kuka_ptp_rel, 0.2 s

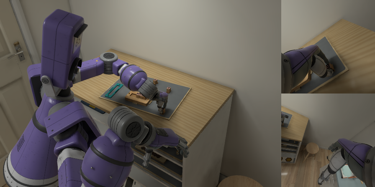R joints -49 76 129 114 102 -104 13, 291 -451 329, 0 0 -100, 100 0 0, 96, tips 15 -12 123, 21 106 124, 4 106 125, -13 107 122. L joints 110 20 -94 97 49 -98 110, 552 44 34, 1 0 -100, -83 -55 0, 8, tips 15 -29 124, 15 -62 126, 6 -43 74, -10 -40 66. Torso joints 430. Base. Camera 52 -919 961, 30 74 -60, 90 -42 -7

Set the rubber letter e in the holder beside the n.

L: GRIP(0.0)
L: SET_thumb({thumb_x 1.8, thumb_y -6.6, thumb_z -1.7})
L: SET_index({index_x 1.9, index_y 6.9, index_z -2.6})
L: SET_middle({middle_x 0.1, middle_y 0.1, middle_z -2.2})
L: SET_ring({ring_x 0.0, ring_y -0.4, ring_z -2.2})
